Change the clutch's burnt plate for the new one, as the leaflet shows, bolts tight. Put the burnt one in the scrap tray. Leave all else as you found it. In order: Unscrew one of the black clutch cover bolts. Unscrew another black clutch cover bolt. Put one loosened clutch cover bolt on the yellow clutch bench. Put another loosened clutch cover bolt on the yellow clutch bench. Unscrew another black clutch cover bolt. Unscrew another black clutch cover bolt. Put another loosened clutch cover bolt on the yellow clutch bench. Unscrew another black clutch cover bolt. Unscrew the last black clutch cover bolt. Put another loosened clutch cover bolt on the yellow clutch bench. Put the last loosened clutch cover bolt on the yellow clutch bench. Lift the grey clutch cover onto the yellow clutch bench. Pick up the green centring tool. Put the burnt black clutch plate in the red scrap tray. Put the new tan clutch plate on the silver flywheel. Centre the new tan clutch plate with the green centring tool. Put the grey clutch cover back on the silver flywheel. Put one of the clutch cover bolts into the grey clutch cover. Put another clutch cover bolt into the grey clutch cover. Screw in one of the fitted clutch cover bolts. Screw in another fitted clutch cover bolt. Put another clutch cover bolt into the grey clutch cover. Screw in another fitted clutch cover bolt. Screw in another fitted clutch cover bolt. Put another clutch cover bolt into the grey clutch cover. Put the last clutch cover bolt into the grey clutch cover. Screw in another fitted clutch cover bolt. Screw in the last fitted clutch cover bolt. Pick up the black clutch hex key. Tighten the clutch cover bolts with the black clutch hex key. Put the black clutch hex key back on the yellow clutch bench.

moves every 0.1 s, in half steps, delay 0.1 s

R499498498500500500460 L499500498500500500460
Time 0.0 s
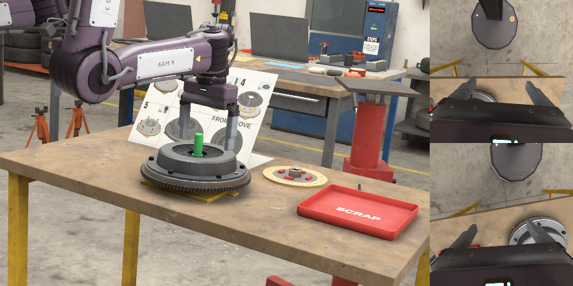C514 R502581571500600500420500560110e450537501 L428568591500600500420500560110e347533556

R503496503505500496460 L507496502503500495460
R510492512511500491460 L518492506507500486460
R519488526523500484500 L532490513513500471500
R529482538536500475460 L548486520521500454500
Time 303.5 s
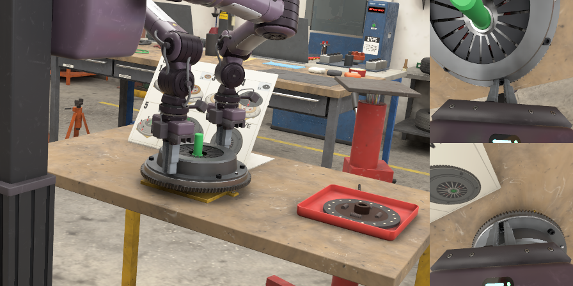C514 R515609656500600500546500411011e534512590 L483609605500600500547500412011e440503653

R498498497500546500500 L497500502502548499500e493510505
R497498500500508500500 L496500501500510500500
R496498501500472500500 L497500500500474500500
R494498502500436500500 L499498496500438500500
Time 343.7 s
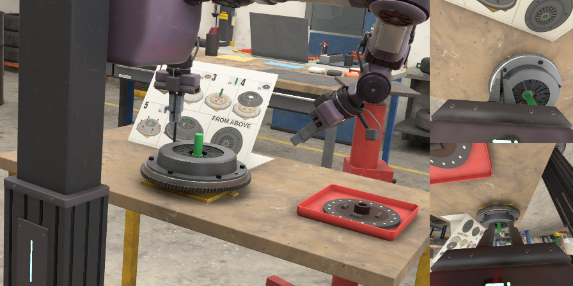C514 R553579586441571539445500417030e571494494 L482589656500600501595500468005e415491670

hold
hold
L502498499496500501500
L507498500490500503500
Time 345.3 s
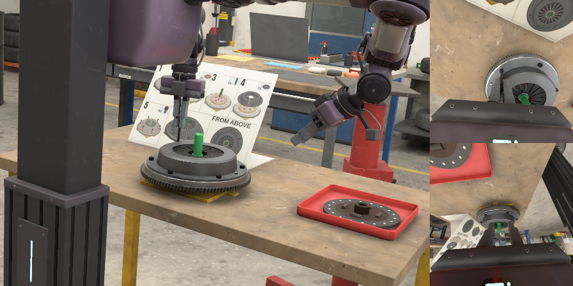C514 R553579586441571539445500417030e571494494 L485593655498600495596500472005e419494670

L495504494508506497500
hold
hold
L497500500500514500500
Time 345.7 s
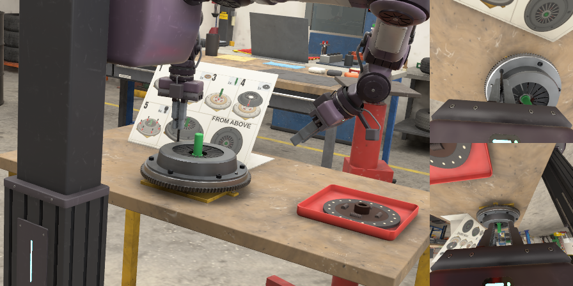C514 R553579587441571539445500417030e571494494 L484594655500600501595500470005e418494670

L496500498500530500500
L494500499500534500500
L496500501500534500500
L496500501499538498500e503490498
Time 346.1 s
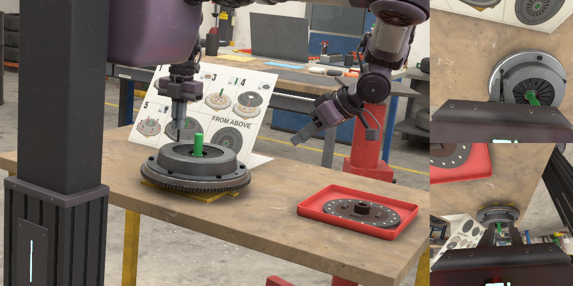C514 R553579586441571539445500417030e571494494 L484594655500600501588501452005e419494670

L496500501499538498500
L497500500499526498500
hold
hold
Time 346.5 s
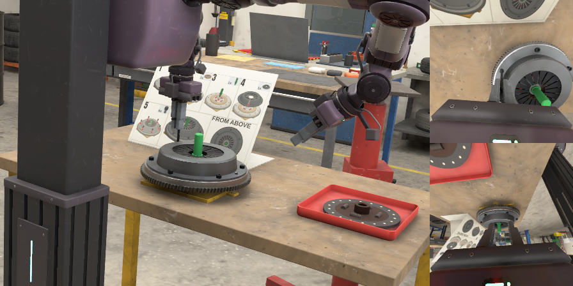C514 R553579586441571539445500417030e571495494 L484594655500600501578501437006e419492670

L497500500499518498500
L497500500499528498500
L497500500499520498500
hold
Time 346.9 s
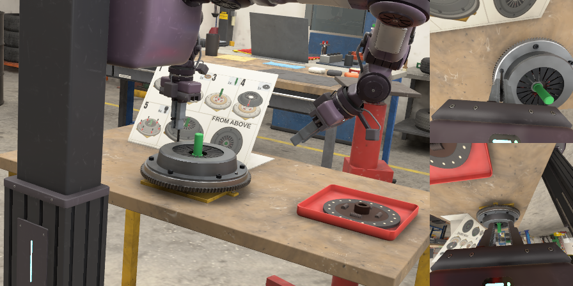C514 R553579586441571539445500417030e571495494 L484594655499600501571501430006e419491670

hold
L497498500499492498500
L499498498500478497500
L499498498500474497500
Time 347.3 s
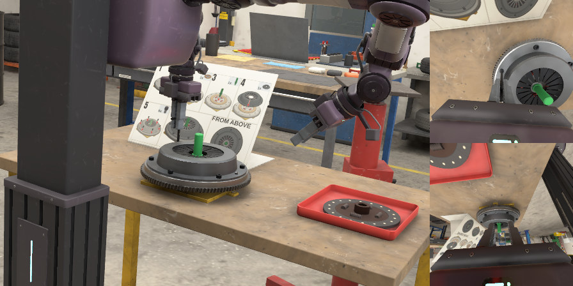C514 R553579586441571539445500417030e571495494 L484594655500600501575501434006e419492670

L499496498499472498500
L499492498499480498500
L499486498500492500500
L505478504500496500500
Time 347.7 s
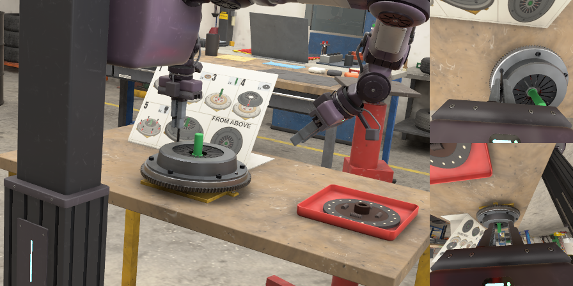C514 R553579587441571539445500417030e571495494 L484592655501600500585500447005e418493670

L516474508500496500500
L537482517500490500500
L559492524500484500500
L569498517500480500500e571500488
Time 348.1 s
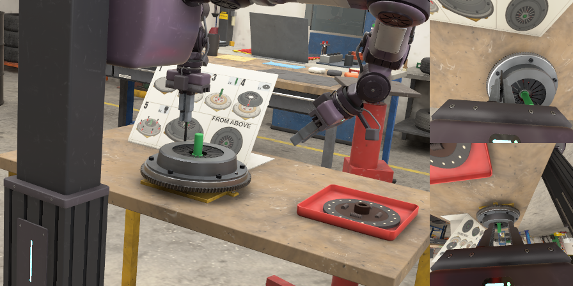C514 R553579586441571539445500417030e571495494 L493588658500600500589500454005e425491669

L571500505500478500500
L572502490502478499500
L568502478502480499500e576496475
L556500474502484499500e564494476
